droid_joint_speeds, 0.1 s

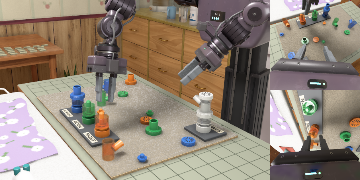R joints 108 13 -126 64 -50 21 76, 681 -85 985, 28 16 -95, -92 32 -21, 28. L joints 117 54 -124 131 -29 -15 -69, 469 49 1028, 47 -53 -70, -75 -66 0, 58. Torso joints 746. Base. Camera 1348 631 1371, -70 -62 -35, -67 74 1

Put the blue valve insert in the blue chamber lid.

[-0.11, -0.17, 0.02, -0.07, 0.21, -0.17, -1.31, 0.75, -0.01, 0.00, 0.00, 0.00, 0.01, -0.01, 0.00, 0.48, 0.003, 0.000, 0.000, 0.00]
